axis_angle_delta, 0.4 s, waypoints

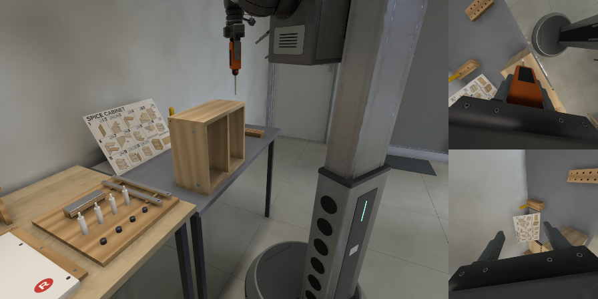R 582 -161 1249, 58 58 -58, -41 -40 -82, 80. L 414 118 1229, 0 0 -100, -97 25 0, 42. Base. Camera -500 703 1279, 80 -45 -40, -50 -86 -3

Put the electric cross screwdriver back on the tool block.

right position: 0.1 0.0 -0.2; rotation: -0.45 0.66 -0.60 0.1
left position: 0.1 0.0 0.0; rotation: 0.08 -0.78 0.62 0.5; gripper: 3.2
base: 0.0 0.0 0.0
